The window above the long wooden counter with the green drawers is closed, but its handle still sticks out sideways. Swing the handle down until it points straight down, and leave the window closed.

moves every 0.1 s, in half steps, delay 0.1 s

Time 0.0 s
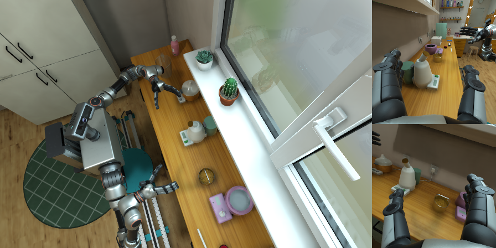C565 R467766302579507561559465427126t500425645i523574647m500574647r477574647e408828218 L464763412553507416416509447126t500576645i523426647m500426647r477426647e386812505

hold
R500498500 L500498500
R500492500e500492500 L500492500e500492500
R500484500e500484500 L500484500e500484500
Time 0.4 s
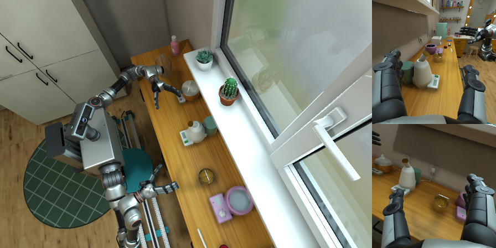C565 R467765302579507561559465427126t500425645i523574647m500574647r477574647e408828218 L464763412553507416416509447126t500576645i523426647m500426647r477426647e386812505

R500476500e499476502 L500476500e500476500
R500470500e499470502 L500470500e500470500
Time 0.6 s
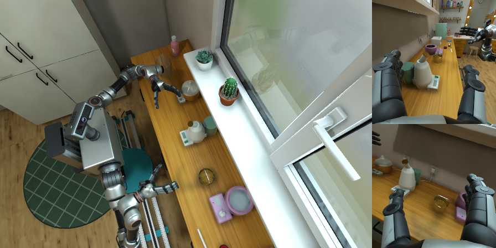C565 R467764302579507561559465427126t500425645i523574647m500574647r477574647e408826218 L464761412553507416415509447126t500576645i523426647m500426647r477426647e386810505

R500462500e500462500 L500464500e499462502
R500456500e501456498 L498456499e500458500
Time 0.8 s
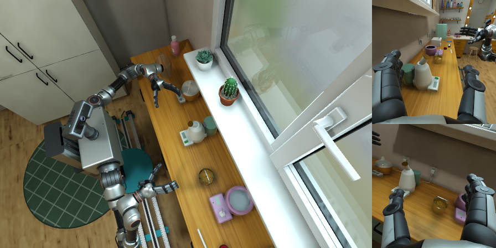C565 R467760302579507561559465427126t500425645i523574647m500574647r477574647e408823218 L465757412553507416415509447126t500576645i523426647m500426647r477426647e386807504

R500450500e504448498 L500448500e503452500
R500450500e504450498 L500450500e503452500
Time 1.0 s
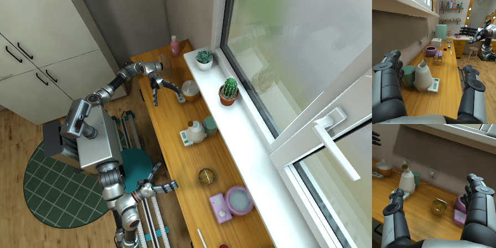C565 R467755302579507561559465427126t500425645i523574647m500574647r477574647e408817218 L464753412553507416415509447126t500576645i523426647m500426647r477426647e386802504

R500454500e503454500 L500454500e501456498
R500458500e500458500 L500458500e500458500
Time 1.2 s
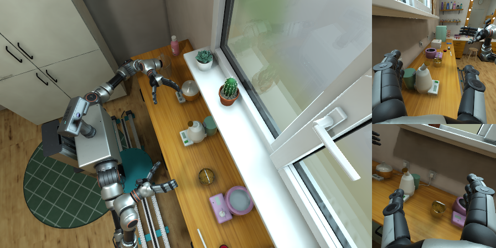C565 R467749302579507561559465427126t500425645i523574647m500574647r477574647e409812218 L464747412553507416415509447126t500576645i523426647m500426647r477426647e386796504

R500460500e500460500 L500460500e500460500
R500462500e499462502 L500462500e500462500
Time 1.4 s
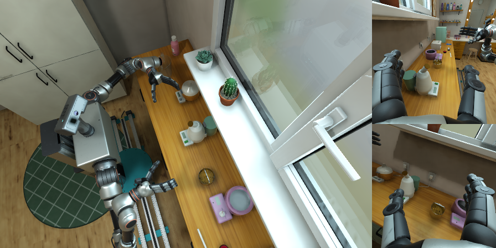C565 R467745302579507561559465427126t500425645i523574647m500574647r477574647e409807218 L464742412553507416415509447126t500576645i523426647m500426647r477426647e386792504

R500458500e500458500 L500458500e500458500
R500458500e500458500 L500458500e500458500
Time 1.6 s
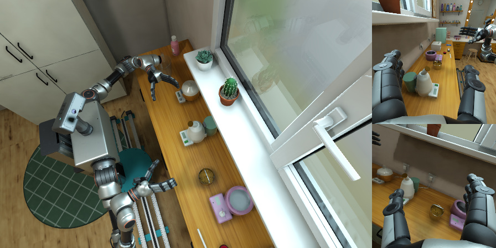C565 R467740302579507561559465427126t500425645i523574647m500574647r477574647e409802218 L464738412553507416415509447126t500576645i523426647m500426647r477426647e386787504

R500458500e500458500 L500458500e500458500
R500460500e499460502 L500460500e500458500
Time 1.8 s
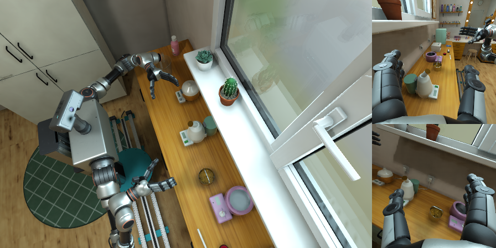C565 R467735302579507561559465427126t500425645i523574647m500574647r477574647e409798218 L464733412553507416415509447126t500576645i523426647m500426647r477426647e386783504

R500460500e499460502 L500458500e499458502
R500458500e500456500 L500456500e500456500
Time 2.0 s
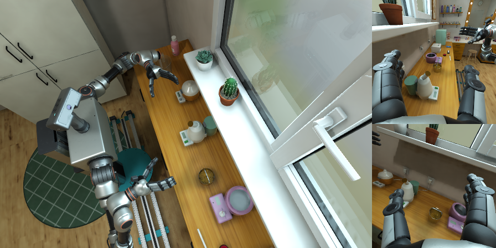C565 R467731302579507561559465427126t500425645i523574647m500574647r477574647e409793218 L464728412553507416415509447126t500576645i523426647m500426647r477426647e386778504

R500458500e500458500 L500458500e500458500
R500458500e500458500 L500458500e500458500
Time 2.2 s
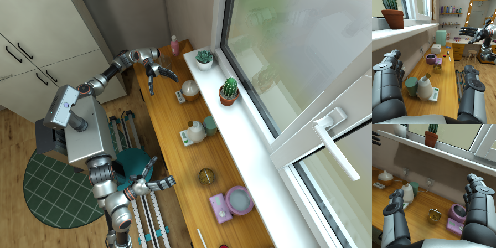C565 R467726302579507561559465427126t500425645i523574647m500574647r477574647e409788218 L464723412553507416415509447126t500576645i523426647m500426647r477426647e386773504

R500460500e500460500 L500460500e500460500
R500462500e500462500 L500462500e500462500
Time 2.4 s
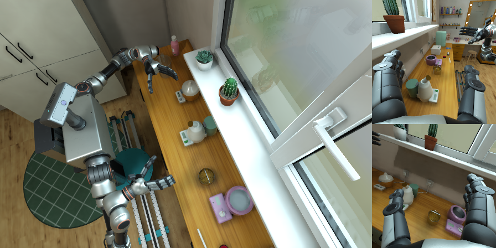C565 R467721302579507561559465427126t500425645i523574647m500574647r477574647e409784218 L464719412553507416415509447126t500576645i523426647m500426647r477426647e386768504

R500462500e500464500 L500464500e500464500
R500460500e500460500 L500460500e500460500
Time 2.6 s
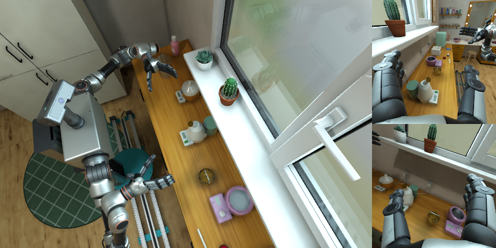C565 R467717302579507561559465427126t500425645i523574647m500574647r477574647e409779218 L464715412553507416415509447126t500576645i523426647m500426647r477426647e386764504

R500460500e500458500 L500458500e500458500
R500462500e500462500 L500462500e500462500
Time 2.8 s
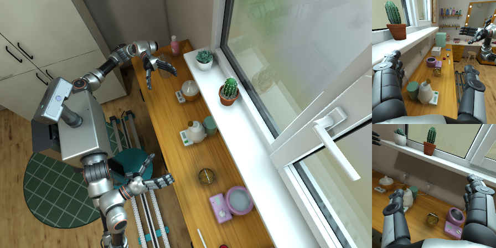C565 R467713302579507561559465427126t500425645i523574647m500574647r477574647e409775218 L464710412553507416415509447126t500576645i523426647m500426647r477426647e386760504

R500462500e500462500 L500464500e500464500
R500462500e500462500 L500462500e500462500
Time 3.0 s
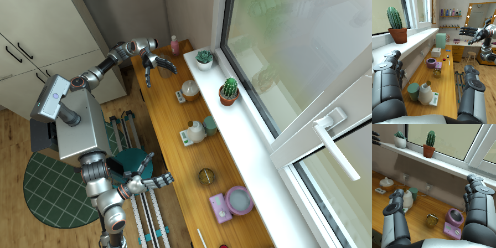C565 R467708302579507561559465427126t500425645i523574647m500574647r477574647e409771218 L464706412553507416415509447126t500576645i523426647m500426647r477426647e386755504

R500462500e500462500 L500462500e500462500
R500464500e499466502 L500464500e500464500
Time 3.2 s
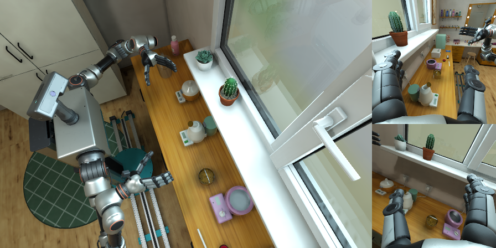C565 R467704302579507561559465427126t500425645i523574647m500574647r477574647e409766218 L464702412553507416415509447126t500576645i523426647m500426647r477426647e386751504

R500462500e499462502 L500462500e500460500
R500458500e500458500 L500458500e500458500
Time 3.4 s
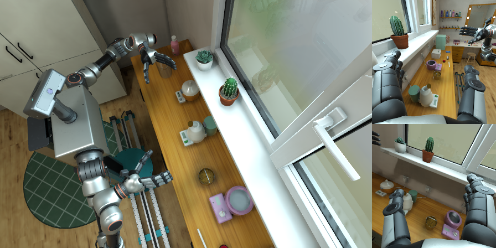C565 R467700302579507561559465427126t500425645i523574647m500574647r477574647e409762218 L464698412553507416415509447126t500576645i523426647m500426647r477426647e386747504

R500460500e500458500 L500458500e500458500
R500462500e500462500 L500462500e500462500
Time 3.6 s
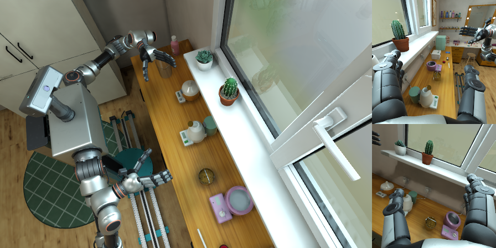C565 R467695302579507561559465427126t500425645i523574647m500574647r477574647e409758218 L464693412553507416415509447126t500576645i523426647m500426647r477426647e386742504

R500468500e499468502 L500468500e497466500
R500474500e495476503 L500474500e496470502
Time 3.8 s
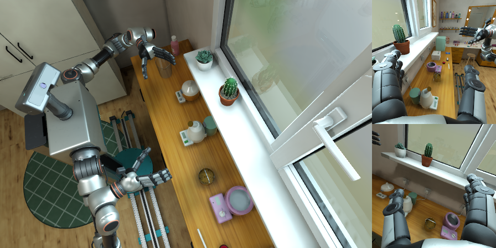C565 R467691302579507561559465427126t500425645i523574647m500574647r477574647e409754218 L464689412553507416415509447126t500576645i523426647m500426647r477426647e386738504

R500482500e495482503 L500482500e497478500
R500490500 L500490500
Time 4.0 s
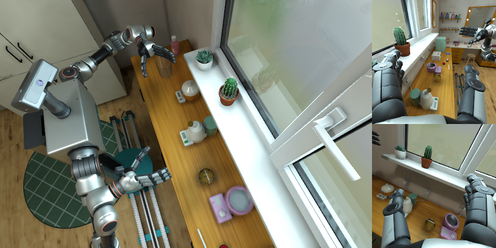C565 R467688302579507561559465427126t500425645i523574647m500574647r477574647e408751218 L464686412553507416415509447126t500576645i523426647m500426647r477426647e386735505

R500496500
hold
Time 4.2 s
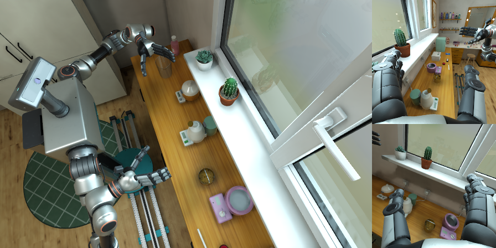C565 R467687302579507561559465427126t500425645i523574647m500574647r477574647e408750218 L464685412553507416416509447126t500576645i523426647m500426647r477426647e386734505

hold
hold
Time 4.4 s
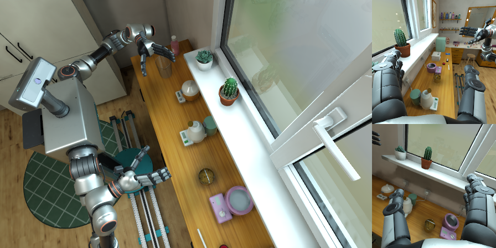C565 R467687302579507561559465427126t500425645i523574647m500574647r477574647e408750218 L464685412553507416415509447126t500576645i523426647m500426647r477426647e386733505

hold
B500497500
L500500500 B500486500
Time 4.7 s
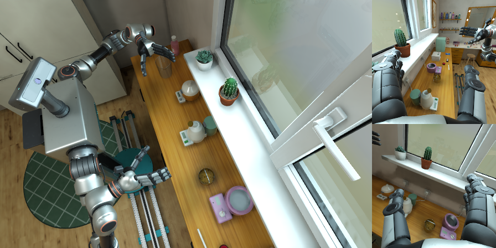C565 R467687302579507561559465427126t500425645i523574647m500574647r477574647e408750218 L464684412553507416415509447126t500576645i523426647m500426647r477426647e386733505

B500471500
B500458500
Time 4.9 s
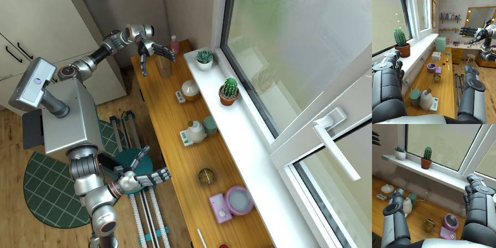C565 R467687301579507561559465427126t500425645i523574647m500574647r477574647e409750216 L465685412553506416415509447126t500576645i523426647m500426647r477426647e387733502

B500449500
B500445500
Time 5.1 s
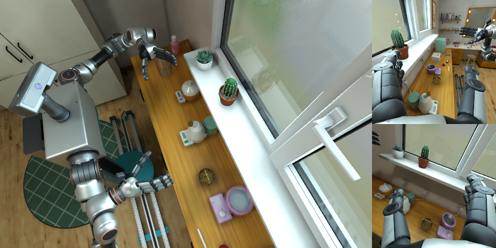C565 R470687293579507561559465427126t500425645i523574647m500574647r477574647e412749208 L468685404553506416416509447126t500576645i523426647m500426647r477426647e390734494

B500447500
B500456500
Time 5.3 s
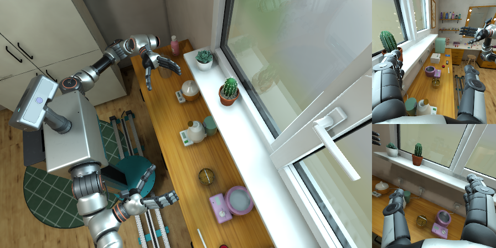C565 R475687279579507561559466427126t500425645i523574647m500574647r477574647e416749196 L473684390553507416415509447126t500576645i523426647m500426647r477426647e394734483

B500469500
B500485500
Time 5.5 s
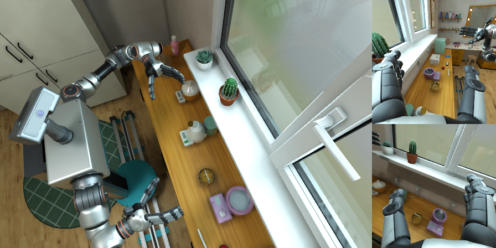C565 R479687269579507561559466427126t500425645i523574647m500574647r477574647e420750186 L477684379553507416415509447126t500576645i523426647m500426647r477426647e398733473

hold
hold
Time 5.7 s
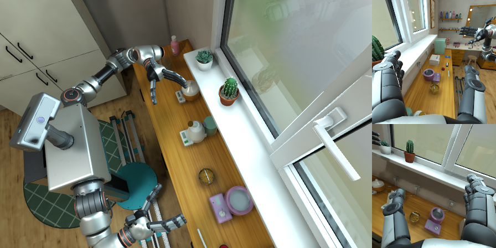C565 R481688265579507561559466427126t500425645i523574647m500574647r477574647e421750182 L478684375553507416415509447126t500576645i523426647m500426647r477426647e399733469

hold
hold
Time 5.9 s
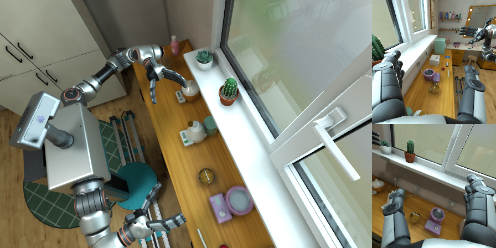C565 R480687267579507561559465427126t500425645i523574647m500574647r477574647e421750183 L477684377553507416415509447126t500576645i523426647m500426647r477426647e399733469

hold
hold
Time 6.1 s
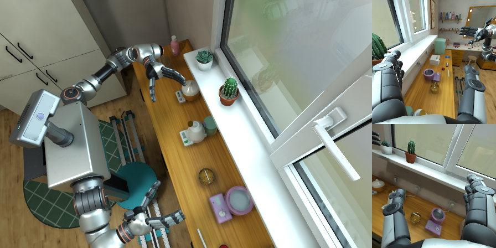C565 R479687268579507561559465427126t500425645i523574647m500574647r477574647e421749183 L477684378553507416416509447126t500576645i523426647m500426647r477426647e399733469

hold
hold
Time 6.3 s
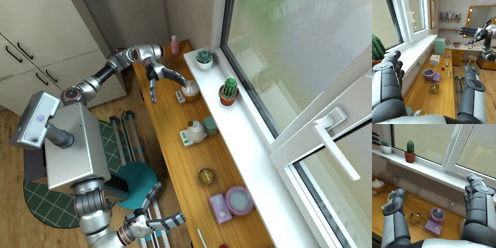C565 R480687266579507561559466427126t500425645i523574647m500574647r477574647e421749183 L478684376553507416415509447126t500576645i523426647m500426647r477426647e399733469

hold
R503498500
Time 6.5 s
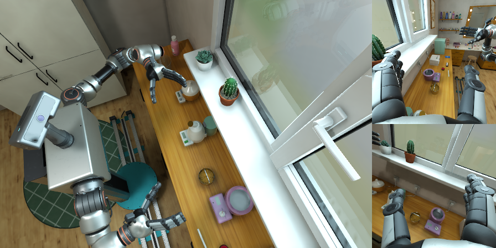C565 R480687267579507561559465427126t500425645i523574647m500574647r477574647e421749183 L477684377553507416415509447126t500576645i523426647m500426647r477426647e399733469

R511490499497502497500
R523478504494502495500
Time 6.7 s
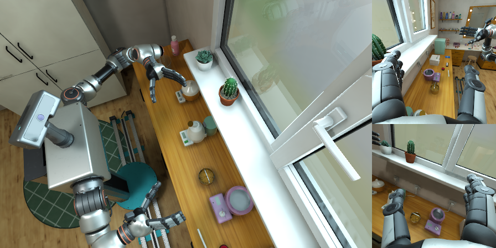C565 R480687267579507561559465427126t500425645i523574647m500574647r477574647e421749183 L477684377553507416415509447126t500576645i523426647m500426647r477426647e399733469

R538464509490502494500
R548450512487504491500
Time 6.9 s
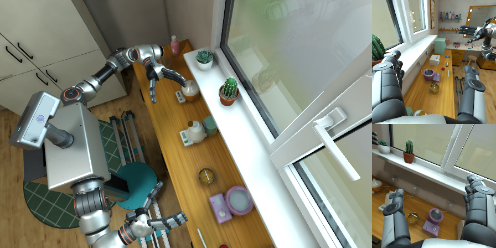C565 R482685267580507560558463428126t500425645i523574647m500574647r477574647e423745182 L477684377553507416415509447126t500576645i523426647m500426647r477426647e399733469

R561436515484506488500
R572426514482508487500
